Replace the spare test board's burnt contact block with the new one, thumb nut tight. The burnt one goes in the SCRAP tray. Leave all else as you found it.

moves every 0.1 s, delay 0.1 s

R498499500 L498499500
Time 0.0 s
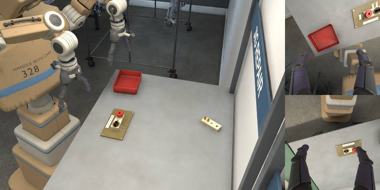C539 R434669457500600500554500584126t500426646i500574647e387589428 L472667529500600500446500416126t500575646i500426647e464586583

B503502506
B511506520
B521511537
B528515551
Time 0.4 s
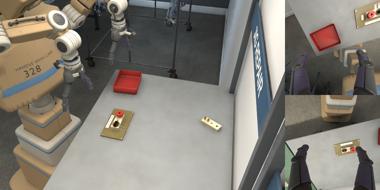C539 R439669459500600500550500586126t500426646i500574647e391589428 L474667533500600500449500414126t500575646i500426647e465586586

B532517559
B532517558
B527515549
B519511536
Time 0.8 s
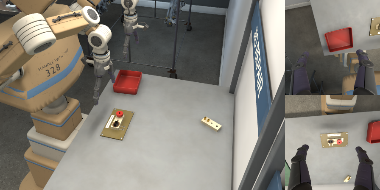C539 R464670471500600500535500594126t500426646i500574647e420589432 L486668549500600500465500406126t500575646i500426647e466586599

R497498499 B509505516
L496497498
hold
hold
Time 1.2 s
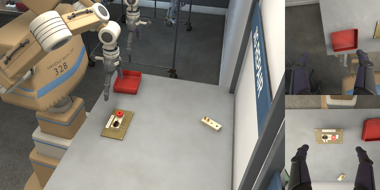C539 R469669475500600500531500595126t500426646i500574647e431589435 L487667554500600500469500405126t500575646i500426647e466586605

hold
hold
hold
hold
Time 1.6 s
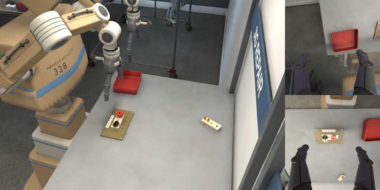C539 R469669475500600500531500595126t500426646i500574647e431589435 L488668555500600500469500405126t500575646i500426647e467586605

R499504499500503500500t500504500i500496500
R501511500500508500500t500512500i500488500
R503519500500516500500
R504523500500524500500t500510499i500489499
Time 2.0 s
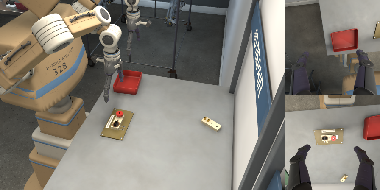C539 R470673475500600500539500592115t500434647i500566647e432591435 L488668554500600500469500405126t500575646i500426647e467586605

R504526500500529499500t500507500i500490500
R503527500500532499500t500506500i500489500e512517499
R501527499500533500500t500505500i500488500e509514501
R501525500500532500500t500506500i500489500e510517500
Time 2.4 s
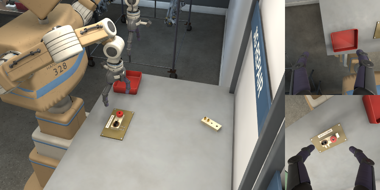C539 R472685475500600500575500566093t500443646i500553647e438599434 L488667554500600500469500405126t500575646i500426647e467586605

R500523500500527499500t500507500i500489500e510518498
R500521499500521499500t500508500i500488500
R499517499500515499500t500508500i500488500
R499513500500509499500t500508500i500488500
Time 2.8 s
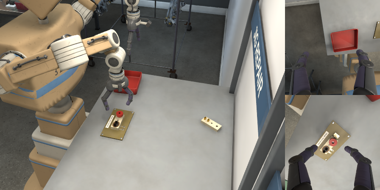C539 R473695475500600500594500533071t500452646i500540647e442606434 L488668554500600500469500405126t500575646i500426647e467586605

R499509500500504500500t500508500i500495500
R498506499t500508500i500495500
R498503499t500511500i500497500
R499502499t500503500i500493499
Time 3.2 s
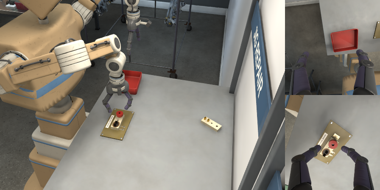C539 R473699475500600500596500528053t500461646i500531647e444609434 L488668555500600500469500405126t500575646i500426647e467586605

R499501500t500515497i500475493
R499500500t500503499i500496499
Rt500516496i500485495
Rt500498501i500513503
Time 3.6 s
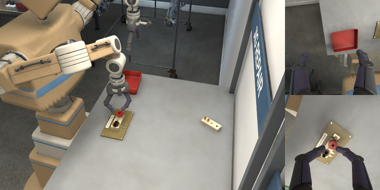C539 R473700475500600500596500528029t500472645i500518644e444610434 L488668554500600500469500405126t500575646i500426647e467586605

hold
hold
Rt500497501
hold
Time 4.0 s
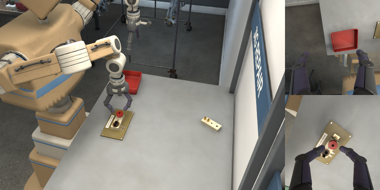C539 R473700475500600500596500528040t500471646i500528646e444610434 L488668554500600500469500405126t500575646i500426647e467586605

R497498499
hold
R498498499
hold
hold
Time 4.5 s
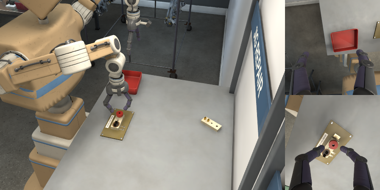C539 R472700475500600500596500528042t500470646i500529646e444610434 L488668554500600500469500405126t500575646i500426647e467586605

R500503499
R500507500i500499500
R500509500t500504499i500494499
R500510500t500503500i500497500
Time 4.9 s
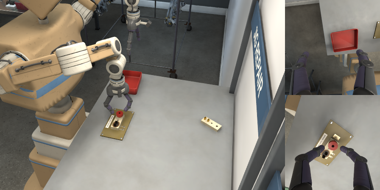C539 R473702475500600500596500528041t500470646i500528646e445611434 L488668554500600500469500405126t500575646i500426647e467586605

R499509499t500508498i500489497
R499507499t500503501i500497501
R499504499t500506501i500497501
R498502500t500502501i500503501
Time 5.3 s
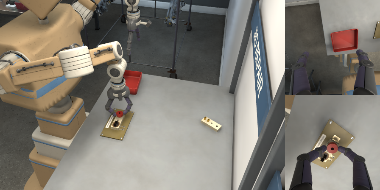C539 R473706475500600500596500528029t500476646i500522646e446614434 L488668554500600500469500405126t500575646i500426647e467586605

Rt500505500
Rt500513495i500480493
Rt500526487i500461480
Rt500535479i500450467
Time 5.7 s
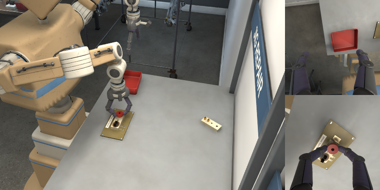C539 R473707475500600500596500528025t500480646i500521646e446614434 L488668554500600500469500405126t500575646i500426647e467586605

Rt500534480i500453469
R499498499500497499500
R499498499500493499500t500533481i500454470
R499498500500482500500t500532482
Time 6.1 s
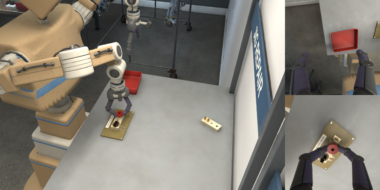C539 R473707475500600500595500531022t500481645i500520645e446614434 L488668554500600500469500405126t500575646i500426647e467586605

R499498500501470500500e498493504
R499498500501458500500
R499498500500449500500
R499498500500445500500e497489508
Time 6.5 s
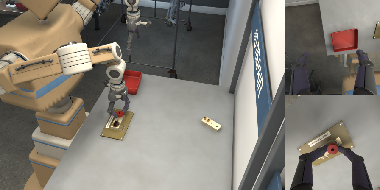C539 R473707475500600500568500573022t500481645i500520645e445612435 L488668554500600500469500405126t500575646i500426647e467586605

R499498500500445500500
R499498500500444500500
R499498500500446500500t500530484i500456473
R499498500500445500500t500527486i500459477e496490509
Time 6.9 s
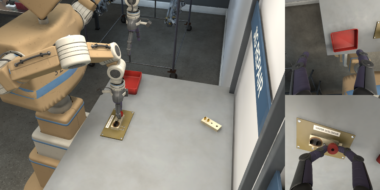C539 R473707475500600500492500600022t500481645i500520645e444607438 L488668554500600500469500405126t500575646i500426647e467586605

R499498500500445500500t500525488i500462480
R498498500500445500500t500524489i500464481
R498498499500446500500t500523489i500465482e499497503
R498498499500446500500t500522490i500466483e501502499
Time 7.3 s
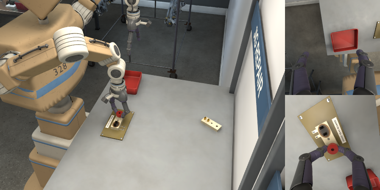C539 R473707475500600500421500562022t500481645i500520646e442603441 L488668555500600500469500405126t500575646i500426647e467586605

R498498499500445500500i500467484
R498498499500445500500e500500501
R498498499500445500500t500521491e501502499
R499498499501445500500i500468485
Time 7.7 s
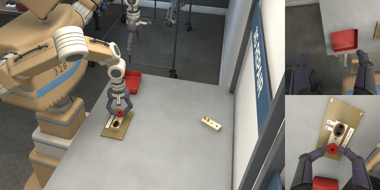C539 R473707475500600500401500485023t500480645i500520646e442603441 L488668555500600500469500405126t500575646i500426647e467586605

R499498499500445500500e501502500
R498498499500445500500
R499498499500444500500e501502500
R499498499500445500500e502503499
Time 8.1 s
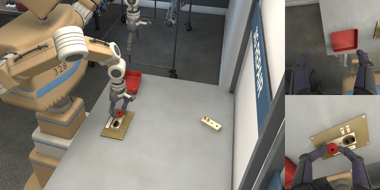C539 R473707475500600500444500417023t500480645i500520646e442603442 L488668554500600500469500405126t500575646i500426647e466586605

R499498499501445500500t500520492i500470486
R499499499501445500500e500500500
R499498499500446500500e501502500
R499498499500446500500t500519492i500471487e501502499
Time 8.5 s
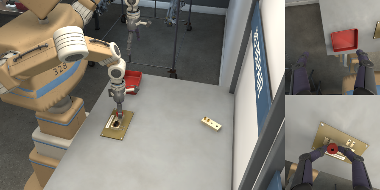C539 R473707475499600500523500403023t500480646i500520646e442603441 L488668555500600500469500405126t500575646i500426647e467586605

R499499499500448500500t500515494i500478491
R499499499500455500500t500505499i500492498
R499498499501467500500t500499500i500501500
R498499499501481500500t500497500i500503500
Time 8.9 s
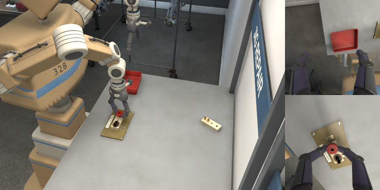C539 R473707475500600499577500437024t500479646i500520646e441602443 L488668554500600500469500405126t500575646i500426647e467586605

Rt500497500i500504500
R499499500
Rt500498500
R499498500500503500500i500502500
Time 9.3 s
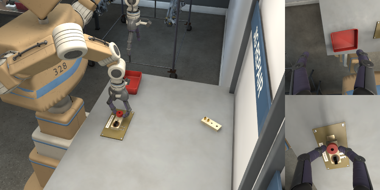C539 R473707475500600500587500451031t500476646i500524646e441601443 L488668554500600500469500405126t500575646i500426647e467586605

R498498500500515500500
R498499499500529499500t500499500
R499499499500542499500i500501500
R499499500500551500500
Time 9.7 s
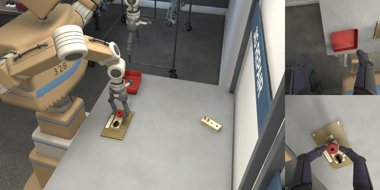C539 R473707475500600500568500427034t500474646i500525646e442602442 L488668554500600500469500405126t500575646i500426647e467586605

R499499500500554500500
R498499499499555500500
R498499499499555500500
R499499500500556500500
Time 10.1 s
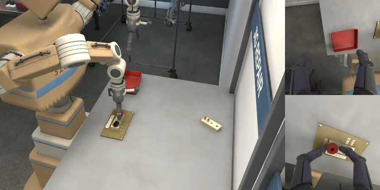C539 R473706475500600500494500400035t500474646i500526646e443607438 L488668554500600500469500405126t500575646i500426647e467586605

R499499500500555500500
R499499499500554500500e503509496
R498499499500556500500
R498499500499555500500
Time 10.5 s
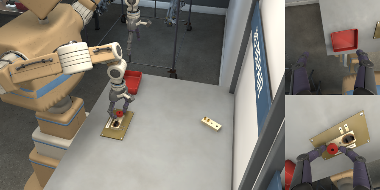C539 R473707475499600500422500437035t500474646i500526646e445611435 L488668554500600500469500405126t500575646i500426647e467586605

R499499500499556500500
R499499500500554500500
R498499499500556500500e501505498
R498499499499555500500e500500501
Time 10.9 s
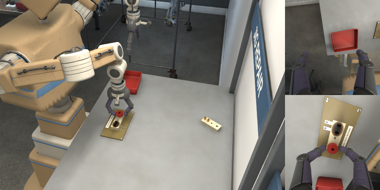C539 R473707475499600501401499515035t500474646i500526646e446616433 L488668555500600500469500405126t500575646i500426647e467586605

R499499500499555500500
R499499500500554500500e501502501
R499499499500554500500e500499501
R498498499500555500500e500499502
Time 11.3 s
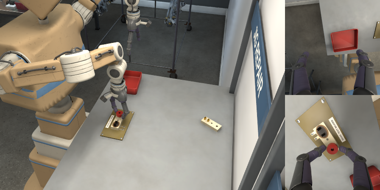C539 R473707475500600500444500583035t500474646i500526646e446617433 L488667554500600500469500405126t500575646i500426647e467586605

R498499500500556500500e500500500
R499499500500555499500e500499501
R499499499500554500500e500500500
R498499499500554500500e500500501
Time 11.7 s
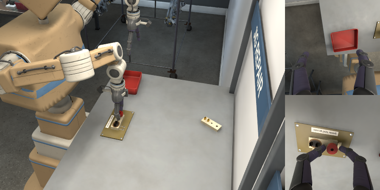C539 R473707475500600500523500597035t500474646i500526646e446616433 L488667554500600500469500405126t500575646i500426647e467586605

R498499499500556500500e501503501
R499499500500553500500t500505500i500496500e500499502
R499499499500546500500
R498499499500535500500t500505500i500496500
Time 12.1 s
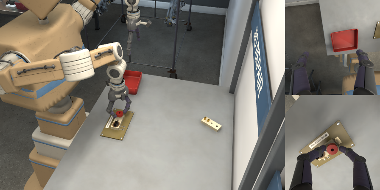C539 R473707475500600500581500558034t500475646i500525646e446616433 L488668554500600500469500405126t500575646i500426647e467586605

Rt500500499i500496500
R499498500500499500500t500505498i500493498
R499498500500483500500t500517494i500476491
R499499499500470500500t500528488i500463481
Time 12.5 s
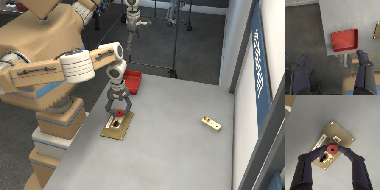C539 R473707475500600500593500536026t500478645i500521646e446617433 L488668554500600500469500405126t500575646i500426647e467586605

R499498499500457499500t500530486i500460477
R499498499500448499500t500526488i500465482e497488505
R499498499500445500500i500464481
R500498499500444500500t500524489i500467483
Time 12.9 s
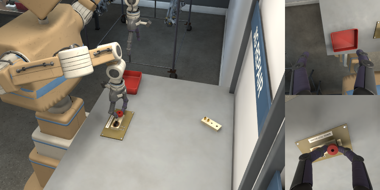C539 R473707475500600500552500586023t500480645i500520646e446614434 L488667554500600500469500405126t500575646i500426647e467586605

R500498499501445500500t500522490i500468484
R500498500501444500500t500522491i500470486e496488507
R500498500500445500500t500521491
R500498500500446499500i500471486
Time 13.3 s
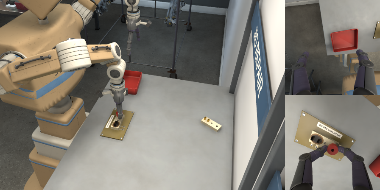C539 R473707475500600500472500596023t500480645i500520646e444609436 L488668554500600500469500405126t500575646i500426647e467586605

R500498501501445500500t500520492i500471487
R499498501501444500500e496490510
R499498501501445500500
R499498501500445500500i500472487e499496505
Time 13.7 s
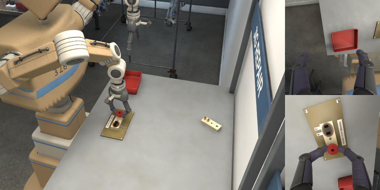C539 R473707475500600500411500545023t500480646i500520646e443605440 L488668554500600500469500405126t500575646i500426647e467586605

R499498501500444500500t500520492
R498499501501444500500t500519492i500473488e500499501
R498499500501445500500e500500500
R498498500501445500500e500501500
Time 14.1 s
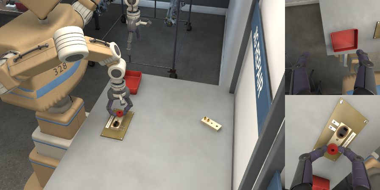C539 R473707475500600500406500466023t500480646i500520646e442603442 L488668555500600500469500405126t500575646i500426647e467586605

R498498500500444500500e501502500
R498498500500444500500
R497499500501446500500e501501500
R497499500501445500500e501502498
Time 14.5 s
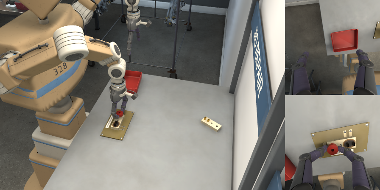C539 R473707475500600500462500407023t500480645i500520646e442603442 L488668555500600500469500405126t500575646i500426647e467586605

R498498499500446500500e501503499
R498498499500445500500e501503500
R498499499500444500500
R498499499500446500500t500515495i500479492
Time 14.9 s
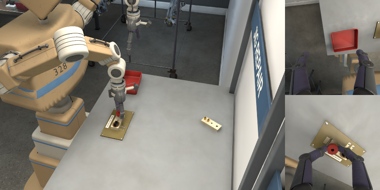C539 R473707475500600500542500409023t500480645i500520646e442603441 L488668555500600500469500405126t500575646i500426647e466586605

R498498499500456500500t500505499i500493498
R498498499500466500500t500499500i500501500
R498499499500481500500t500497500i500503500
R499499499t500496500i500503500
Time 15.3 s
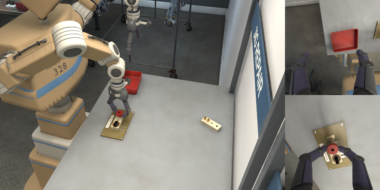C539 R473706475500600499586500448027t500479646i500522647e440600444 L488668554500600500469500405126t500575646i500426647e466586605

hold
hold
R499499500500514500500t500498500i500502500
R499499499500530500500
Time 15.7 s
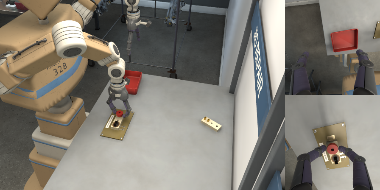C539 R473706475500600499585500448032t500475646i500524646e440600444 L488668554500600500469500405126t500575646i500426647e467586605

R499499499500543500500
R499499499500551500500
R498499500500554499500
R498499500500554499500
